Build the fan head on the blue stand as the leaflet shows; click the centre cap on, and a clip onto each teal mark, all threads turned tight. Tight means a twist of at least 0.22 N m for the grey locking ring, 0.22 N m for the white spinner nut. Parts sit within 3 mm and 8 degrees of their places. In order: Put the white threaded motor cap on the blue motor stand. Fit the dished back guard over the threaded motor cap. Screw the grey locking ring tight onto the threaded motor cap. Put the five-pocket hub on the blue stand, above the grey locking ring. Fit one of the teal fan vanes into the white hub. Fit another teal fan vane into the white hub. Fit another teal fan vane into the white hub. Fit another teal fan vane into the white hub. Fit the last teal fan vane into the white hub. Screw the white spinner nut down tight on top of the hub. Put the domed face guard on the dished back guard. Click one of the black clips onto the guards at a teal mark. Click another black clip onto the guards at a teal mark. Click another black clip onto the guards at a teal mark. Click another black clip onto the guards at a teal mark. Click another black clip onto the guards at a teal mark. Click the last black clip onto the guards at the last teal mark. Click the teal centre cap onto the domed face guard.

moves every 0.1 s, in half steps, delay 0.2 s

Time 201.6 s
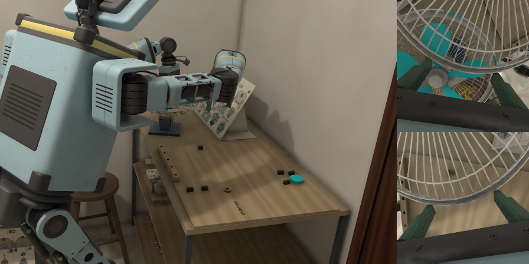C521 R528634661492599510577500563104e524587579 L475635703512599494456500410104e399600678

B501500507
B500500504
hold
B500500502
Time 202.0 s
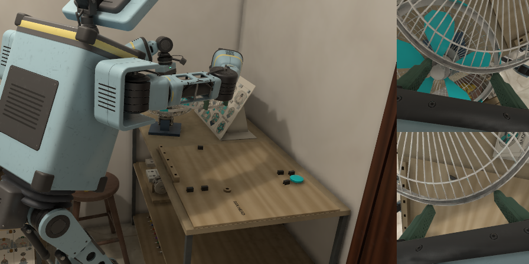C521 R525634664491599510576500565104e523587582 L472636705512599494458500409104e396600678

B501500504
B501500506
B501501509
B501501511
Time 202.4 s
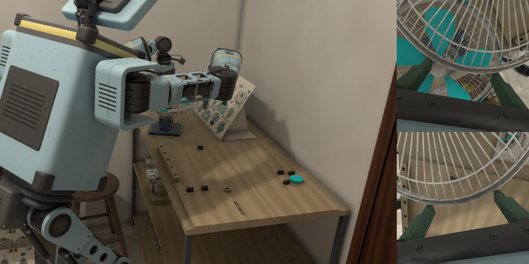C521 R524634666491599510575500566104e523587583 L470635706512599495459500409104e395600678

B501500513
B501500514
B501501516
B501501516
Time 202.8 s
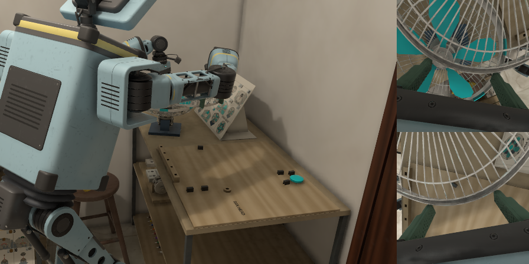C521 R520634671491599509573500569104e522587589 L464635709512599495462500408104e391600679

B502500517
B502500517
B501501516
B501501514
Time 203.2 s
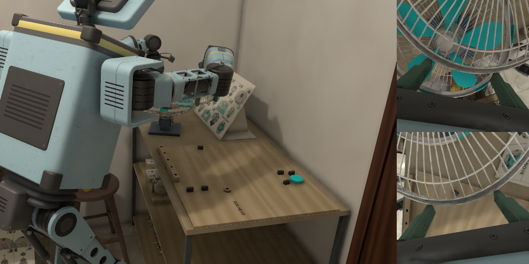C521 R514634677491599509569500572104e521587596 L457635713512599496467500406104e385600679

B501500513
B501500512
B501500510
B501501508
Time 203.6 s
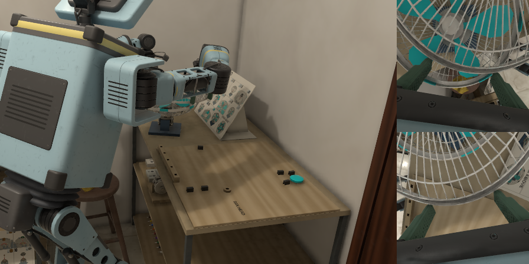C521 R509634683490599508566500575104e519587601 L450635715513599496471500404104e380600678

B501501505
hold
B500500502
B500500504
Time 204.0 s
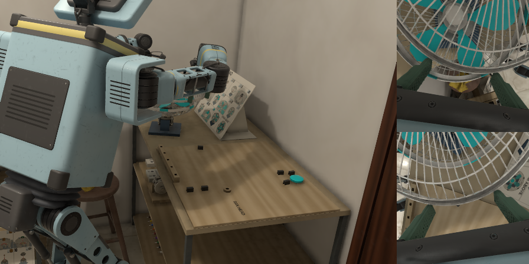C521 R507634685490599508565500576104e518587603 L448635717513599496472500404104e378600678

B500500508
B501500511
B501500514
B501500515
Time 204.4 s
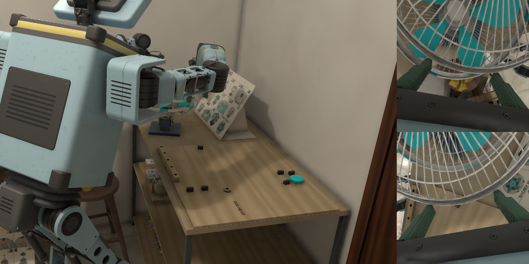C521 R504634687490599508563500578104e517587606 L444635717513599497474500403104e375600678

B502501516
B502501515
B501500513
B501500510
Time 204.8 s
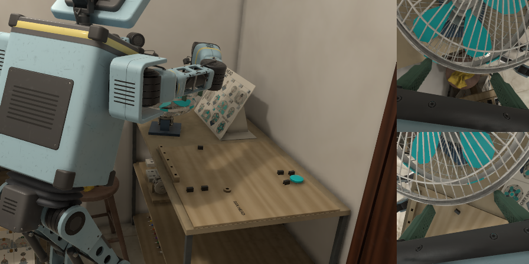C521 R498634692490599508559500580104e515587612 L437635720513599497479500402104e370600677

B500500506
hold
hold
hold
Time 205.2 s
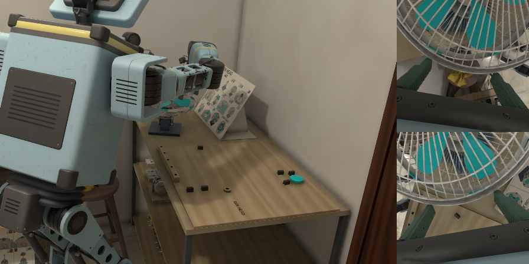C521 R496634695489599507558500582104e514587614 L434635721513599498481500402104e367600677

hold
hold
R495500504 L506500498
R499508511 L510506505
R504516518 L516516512
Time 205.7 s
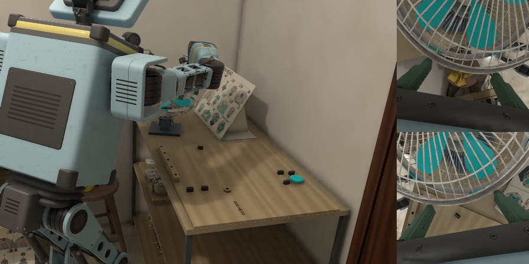C521 R496634695489599507558500582104e514587614 L434636721513599498481500402104e368600677

R506524519 L517522514
R505526515 L516524512
R500528513503500501500 L513526507
R498528507 L509528501
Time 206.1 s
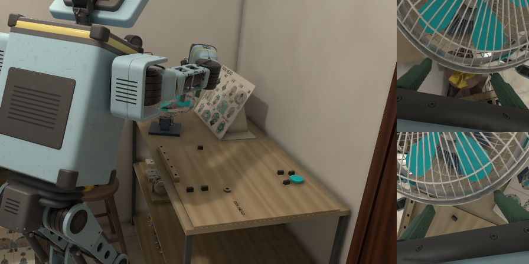C521 R498639698489599507558501582104e510589617 L436640724513599497481500402104e372600676

R495524504 L506524498
R495516504 L506516498
hold
hold
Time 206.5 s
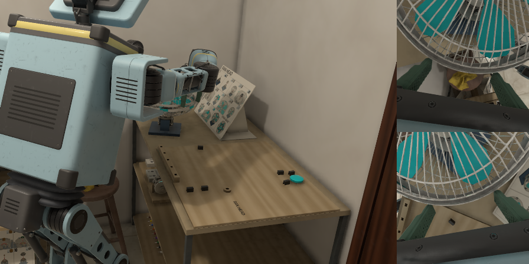C521 R499645698489599508558500582104e509591617 L436646725513599498481500402104e373602675

hold
R492502501 L505502496
R492506501 L503506495
R492508501 L503508495
R494506502 L505506496
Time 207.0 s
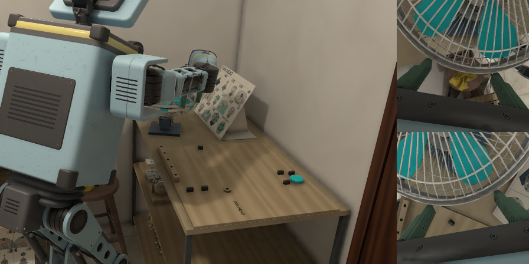C521 R498645698489599508558500582104e509592617 L436646725513599498481500402104e372602675

R495504504 L506504498
R495504506 L506502500
L506502500
R495502504
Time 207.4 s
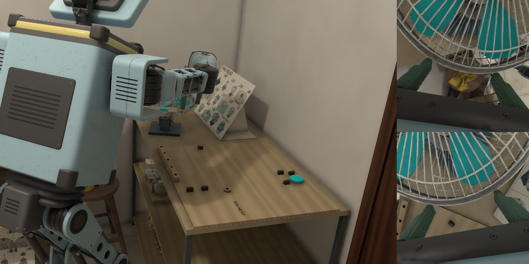C521 R498647698489599508558500582104e509593617 L436648725513599498481500402104e373603675

R494504502 L506502498
L505504496
hold
R494504502
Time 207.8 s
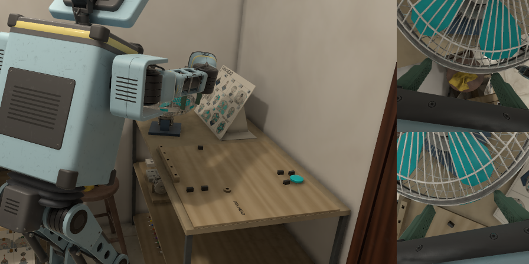C521 R498647699489599508558499582104e509593617 L436648725513599498481500402104e373603675

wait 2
R499504498 L502502499
R503504497 L496502501
R509504495 L490504503
R513500494 L487500504
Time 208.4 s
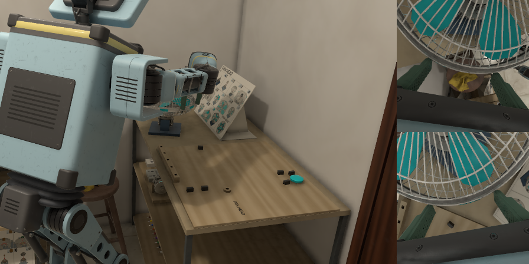C521 R499647699489599509558499582104e510593617 L436648725514599497480500402104e372603675

R509482495 L491480505
R502456499 L499454503
R501446496 L500438500
R502450487 L499436498
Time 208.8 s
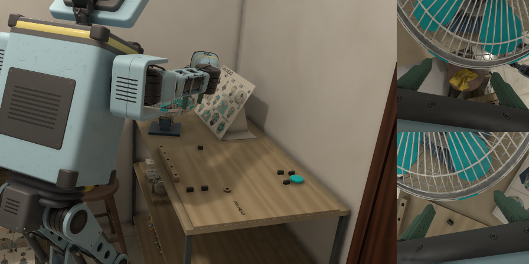C521 R500643698489599508558500582104e511591616 L435644726514599497480500402104e371601676

R509462470497502499500e534478475 L499448498
R517476448 L501468497
R524490425497502499500 L502486499
R527500407497504497500
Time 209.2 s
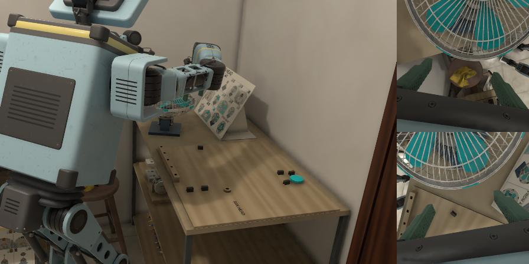C521 R503634689490599508559500581104e518587611 L435632726514599497480500402104e371596676

R531508394497506497500 L500500500
R535512386495506497500
R536514382494506495500e561502401
R536514382494506495500e552498400
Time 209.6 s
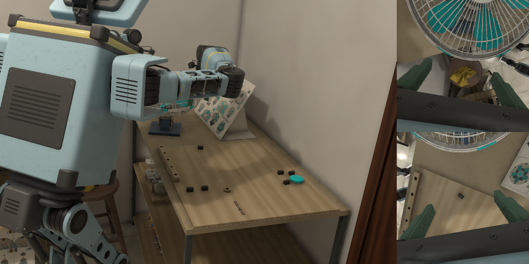C521 R509635669493600506562499579104e535589592 L435632726514599497480500402104e372596676

R534514382494506495500e543500398
R534514382492506496500e534500397
R536514382492506496500e527496395
R535512386495504497500
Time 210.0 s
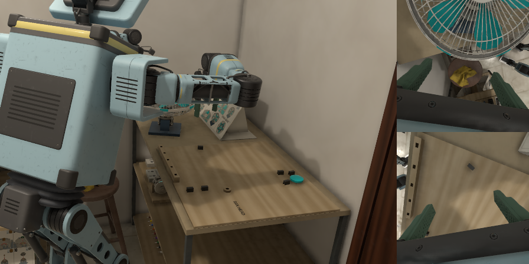C521 R518638641497600503566500575104e545589569 L435632726514599497480500402104e372596676

R532512395495504497500
R527510412
R519510435497502499500
R513506456
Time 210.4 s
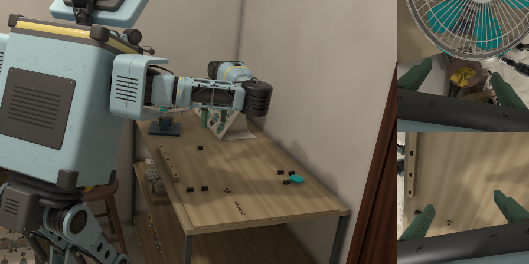C521 R524641621499600501568500574104e548588547 L435632726514599497480500402104e372596676

R506502479
R503500495
hold
hold
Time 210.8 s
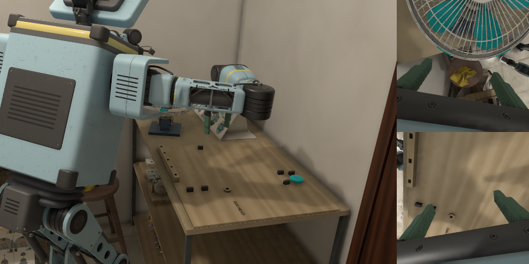C521 R526641615500600500568500573104e548587541 L435632726514599497480500402104e372596676

hold
B500500495
B500501486
B500501476
B500501466
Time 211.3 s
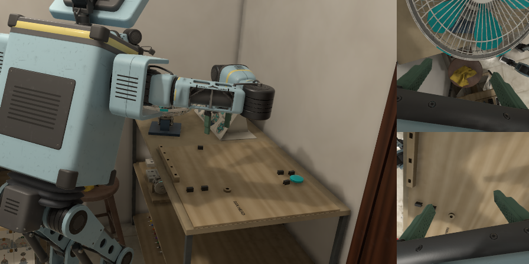C521 R526641614500600500569500573104e547587539 L436632725514599497479500402104e374596677

B501501458
B501502449
B500502442
B500503435
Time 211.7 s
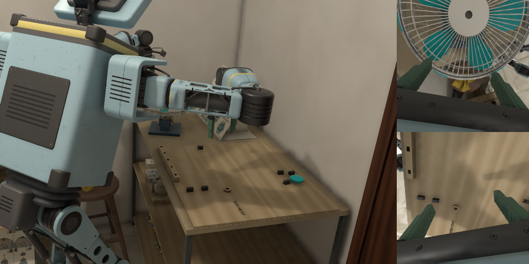C521 R531641600500600500576500564104e543587521 L454632721513599496468500405104e388596680

B501503430
B501503426
B501503423
B501503421
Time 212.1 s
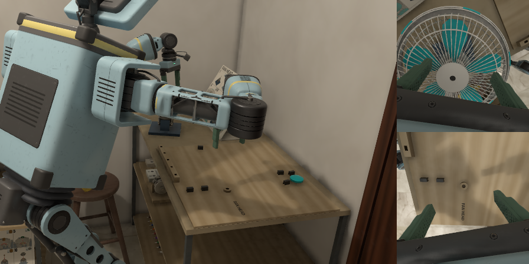C521 R536641570500600500589500545104e531587493 L489632705512599493447500415104e413596681

B501503421
B501503421
B501503422
B501503425
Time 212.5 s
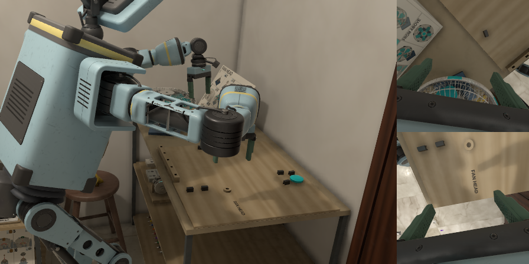C521 R535641542500600500597500525104e510587465 L516632684510599490431500428104e440596675

B501502431
B500502436
B500502442
B501502449
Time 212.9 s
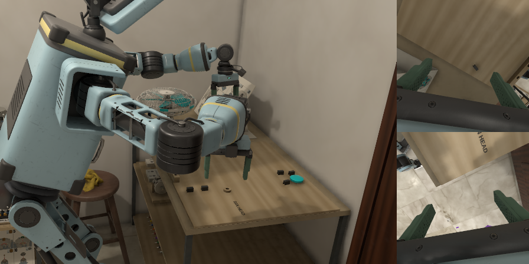C521 R527641514500600501600500503104e486587444 L540632657508599488416500445104e463596665

B501502458
B500501467
B500501476
B500501486
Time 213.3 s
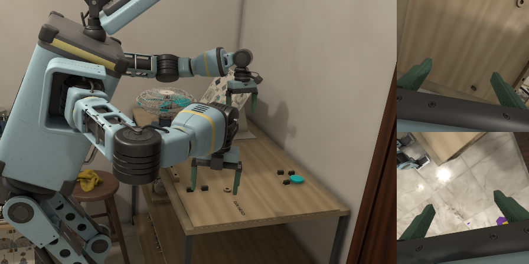C521 R518642497500600501599500489104e469587434 L552632636506599488409500458104e476596656

hold
hold
hold
hold
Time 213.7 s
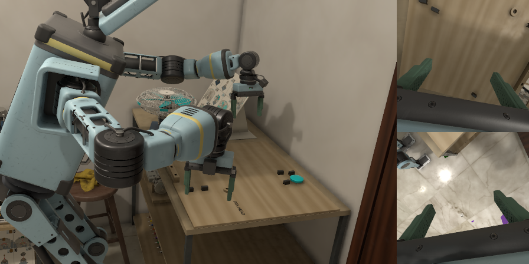C521 R515641493500600500599500485104e466587433 L555632631505599487408500461104e479596655

L486510509500504500460
L468524519503508501460
L450540533503512501460
L437548539504518501460
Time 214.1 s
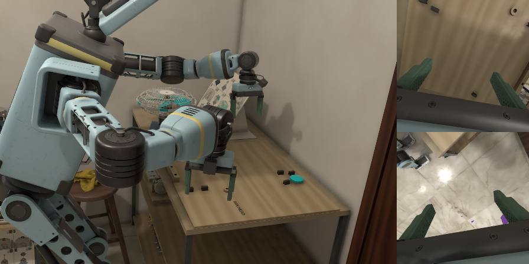C521 R515642493500600501599500485104e466587433 L553634632505599487407500463097e476599659

L426556544507524502463
L420560546508528504500
L419562549508530504500
L421562550507532502500
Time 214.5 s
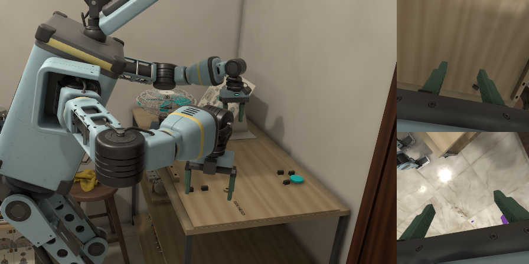C521 R515641493500600500599500485104e466587433 L538645640503600491403501477040e465611674

L427560546507528502500
L431556541507526502500
L444554535504522501500
L455554529504516501500
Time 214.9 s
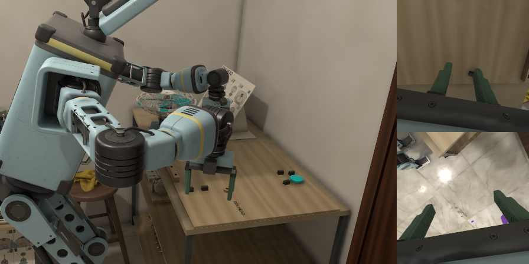C521 R515641493500600500599500485104e466587433 L521658651500600497400500499038e451618686

L468550519503512501500
L481546512502510499500
L492536507
L499524503
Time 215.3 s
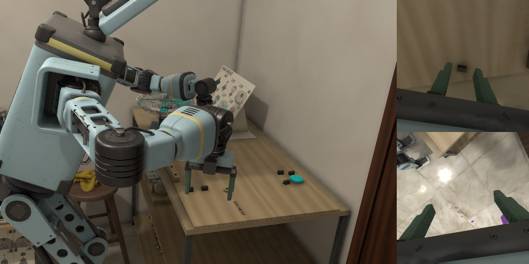C521 R515641493500600500599500485104e466587433 L512669656500600499401500512038e443621690

L500512500
hold
hold
L504504513500496500500
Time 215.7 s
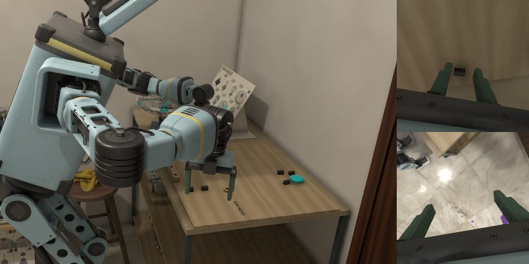C521 R515641493500600500599500485104e466587433 L512674656501600500401501513038e442622690

L506512525500492500500
L505518530500490500500
L504520526500490500500
L503524516500494500500
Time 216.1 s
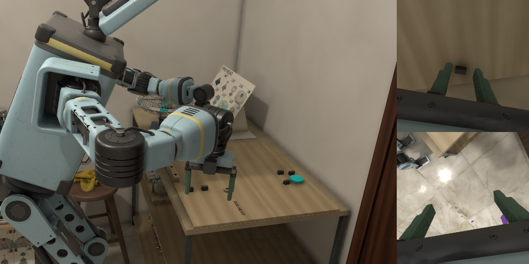C521 R515641493500600500599500485104e466587433 L512675660500600500400500509038e441622690

L502528506
L500524500
L500514500500498500500
L500506500
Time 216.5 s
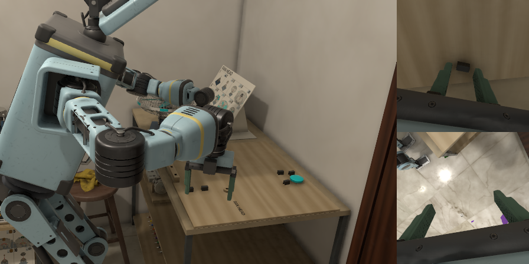C521 R515642493500600500599500485104e466587433 L513681663500600500400500505038e440624690

L500502500500500500500
hold
L500500500500500500462
hold
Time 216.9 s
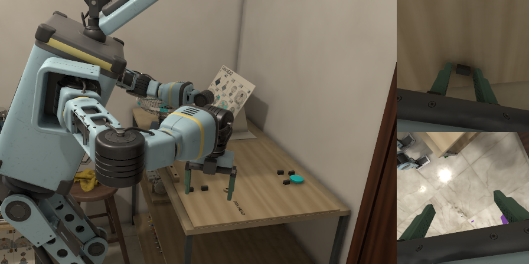C521 R515641493500600500599500485104e466587433 L513682663500600500400500505038e440624690

hold
hold
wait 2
L500478500
L498452501e504476513
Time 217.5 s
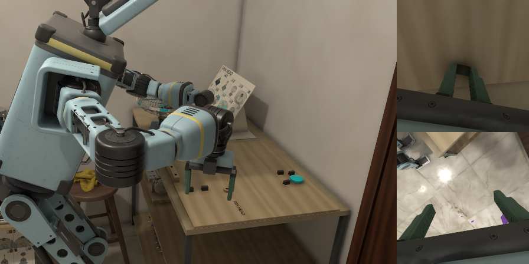C521 R515641493500600500599500485104e466587433 L513682663500600500400500505023e440624690

L494428506500494500500
L487412512500488500500
L476400524500482500500
L465398534501476502500
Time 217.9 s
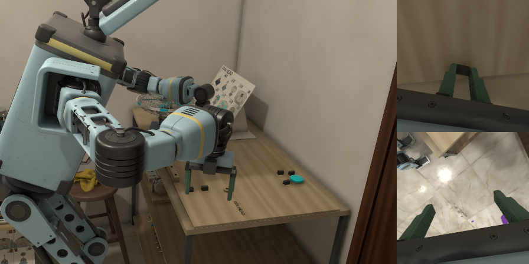C521 R515642493500600500599500485104e466588433 L512670664501600500400501501023e440618694

L458402541499474503500
L458408545498474501500e464442539
L452422549501474502500e456442539
L449436552501474502500e449446537
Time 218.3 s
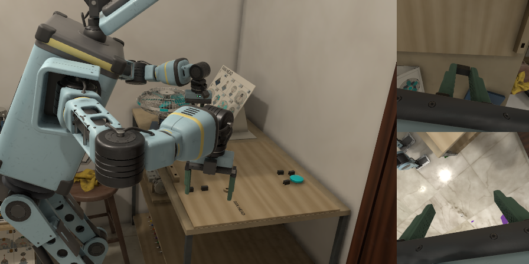C521 R515641493500600500599500485104e466587433 L504648671501600500401501484023e433608701

L444454554498474501500e438450535
L442464561500472500500e428456531
L434478569500470500500
L425490574498468501500
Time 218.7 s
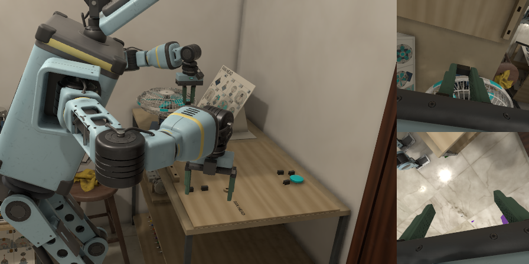C521 R515641493500600500599500485104e466587433 L493636683501600500406501465023e420597709

L418496580500468500500
L416500585501466502500
L418500585500466500500
L418500585500468500500
